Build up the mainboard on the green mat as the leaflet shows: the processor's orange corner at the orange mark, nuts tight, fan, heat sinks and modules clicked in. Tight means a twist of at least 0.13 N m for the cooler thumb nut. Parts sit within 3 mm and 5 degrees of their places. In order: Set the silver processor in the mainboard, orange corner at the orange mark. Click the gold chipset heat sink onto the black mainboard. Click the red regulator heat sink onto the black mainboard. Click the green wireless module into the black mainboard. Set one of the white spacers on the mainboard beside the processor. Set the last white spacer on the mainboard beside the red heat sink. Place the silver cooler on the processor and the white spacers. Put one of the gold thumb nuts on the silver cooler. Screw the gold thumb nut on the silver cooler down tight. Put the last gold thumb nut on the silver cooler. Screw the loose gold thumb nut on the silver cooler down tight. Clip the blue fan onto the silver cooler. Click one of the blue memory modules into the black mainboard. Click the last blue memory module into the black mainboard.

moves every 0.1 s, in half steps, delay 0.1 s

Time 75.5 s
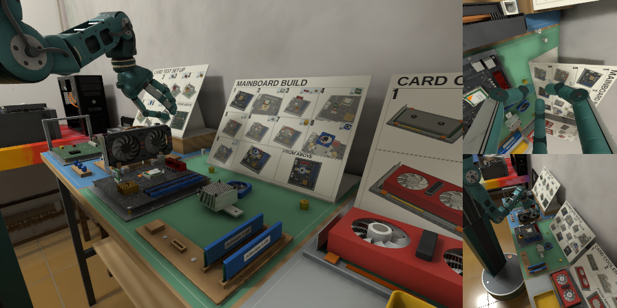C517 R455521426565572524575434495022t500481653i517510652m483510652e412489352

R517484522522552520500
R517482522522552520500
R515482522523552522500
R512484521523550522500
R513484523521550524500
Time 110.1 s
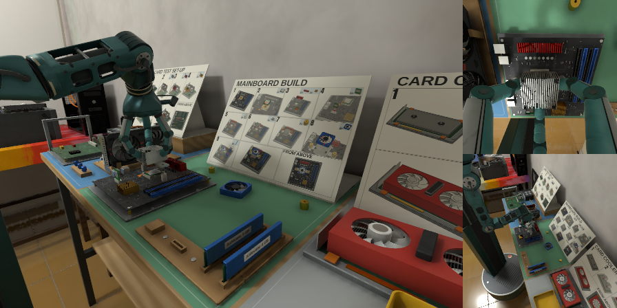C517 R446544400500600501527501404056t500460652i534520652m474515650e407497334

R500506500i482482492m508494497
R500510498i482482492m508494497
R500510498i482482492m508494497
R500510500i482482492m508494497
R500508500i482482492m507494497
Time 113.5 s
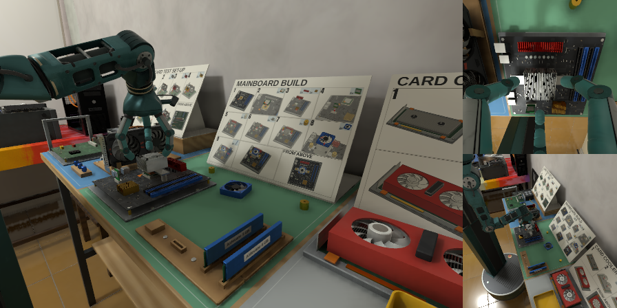C517 R445543400499600500527501404078t500453652i542524652m459523653e407497334

hold
hold
R509484489498496500500t500503500i498499500m503499500
R518468480498494500500t500508500i493496500m507496500
R541468489498490498500t500512500i490494500m511494500
R561478505496488498500t500512500i490494500m511494500
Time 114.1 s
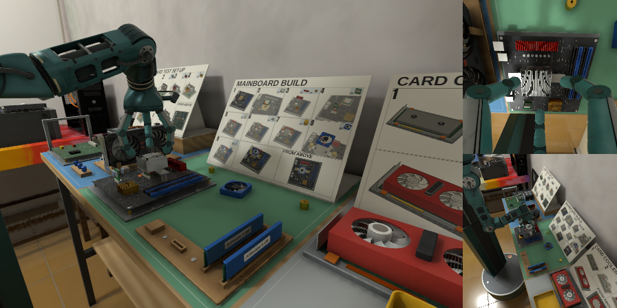C517 R447540398499600500529500404073t500456652i540523652m461522653e408497335

R573494522496488498500t500512500i490494500m511494500
R572508532496488498500t500512500i490494500m511494500
R569520536496488496500t500510500i490494500m505497500
R565526537496488496500t500505500i496497500m505497500
R559532538496488496500t500503500i495497500m504498500
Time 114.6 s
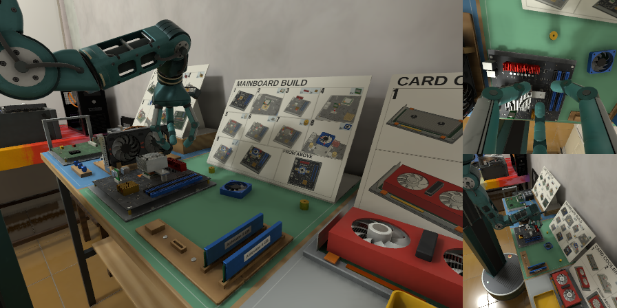C517 R465540403501600496540496408037t500474652i525514653m477513653e422495347

R557538538496488496500t500503499i496498499m505497498
R555542540496488498500t500509496i489493495m512493494
R553540538498488498500t500501500i498499499m503498499
R544534535t500498501i501501501m498501501
R533526528500498498500m494503503
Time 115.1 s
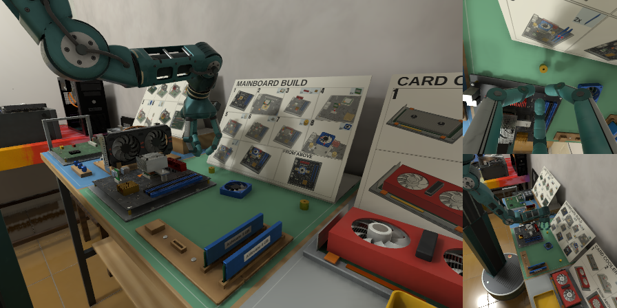C517 R480550413503600492550492414018t500482650i515509650m486508649e437488359

R518514516
hold
hold
hold
R500518500
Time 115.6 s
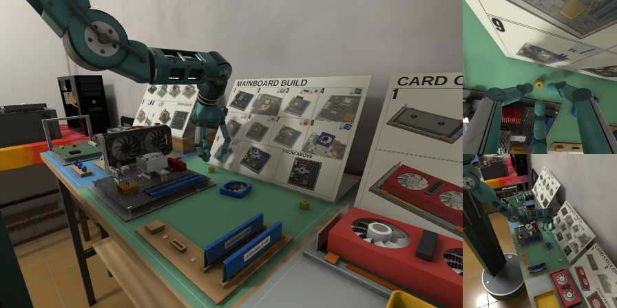C517 R484553417504600492550491414028t500478652i519511652m481511652e442484364

R502536500
R502542498
R502534498
R500522498
hold
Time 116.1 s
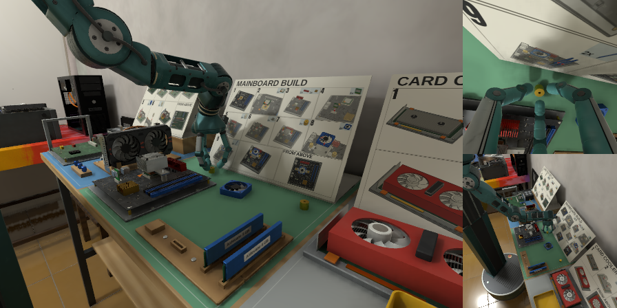C517 R485561417504600492550491414028t500478652i519511652m480511652e443483365

hold
hold
Rt500502500i498499500m502499500
Rt500504500i496498500m504498500
Rt500504500
Rt500504500i496498500m504498500
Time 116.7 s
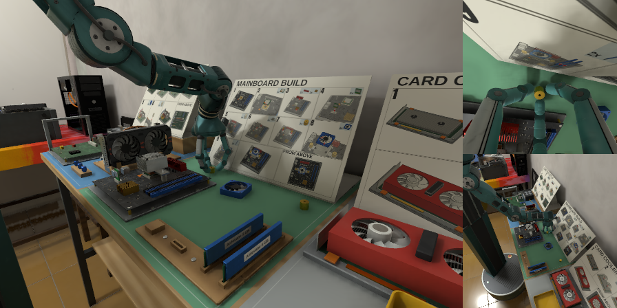C517 R485562417504600492550491414023t500480652i517510652m483510652e443483365

Rt500504500i496498500m504498500
Rt500504500i496498500m504498500
Rt500504500i496498500m504498500
Rt500499500i496497500m500500499
Rt500502499i496498498m504498498
Rt500506497i493496495m508495495
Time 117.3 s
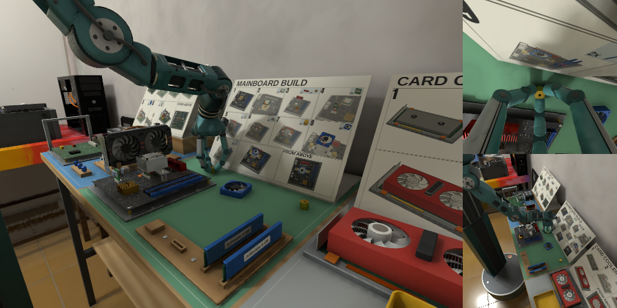C517 R485562417504600492550491414015t500485653i513508653m486508653e443483365

Rt500505498i496497497m507496497
hold
hold
R500476502
R496452500
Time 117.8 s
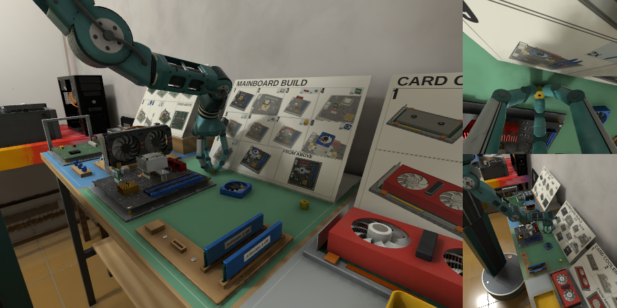C517 R485562416504600492550491414013t500485652i512507652m487508652e443483365

R481440490500498500500
R461438478500496500500t500505498i494497497m507495497
R443430480500492502500t500506497i493496496m508495496
R428428486500486502500m508495496
R413442492500484502500m508495496
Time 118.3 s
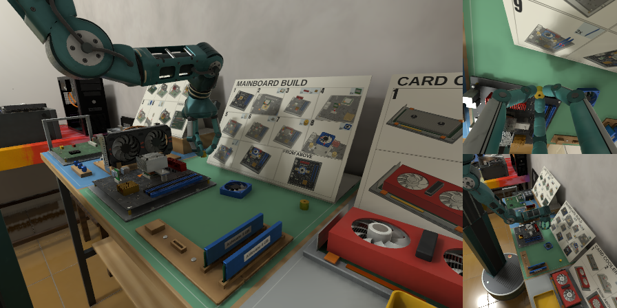C517 R478546414504600493553492416013t500485652i512507652m487508652e435488359

R398464492498484502500m508495496
R390484492498482502500
R390502492500482502500
R394522492500484502500
R407536493500486502500
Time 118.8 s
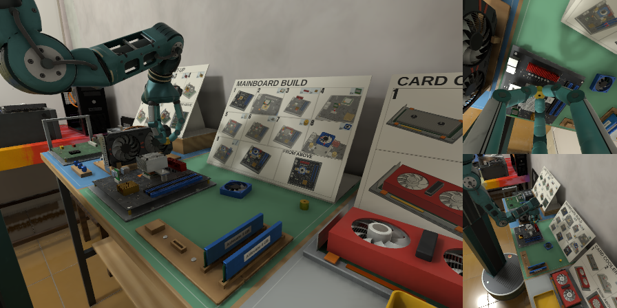C517 R452538412505600494565492425013t500485652i512507652m487508652e421494351

R437544493500490502500
R465544496500494502500
R486528500m508494495
Rm508494495
R502500500m508494495
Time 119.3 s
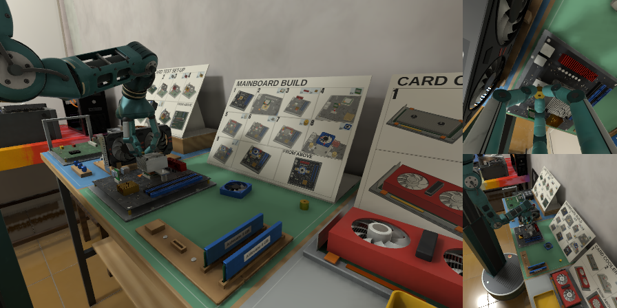C517 R437548410505600494571492430013t500485652i512507652m487508652e413496345

Rm507494496
Ri494497497m507494496
R500502502498500504500m507494496
R500504502m507494496
R502506502498500504500m507494496
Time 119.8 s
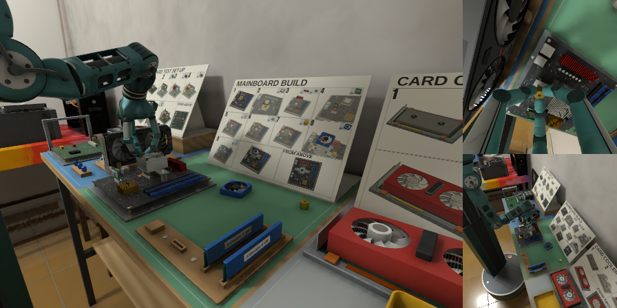C517 R437548410503600494571493430013t500485652i512507652m487508652e414496345

R500508500m507494496
R500508500m507494496
R498508500m507494496
R500508500m507494496
R500508500m507494496
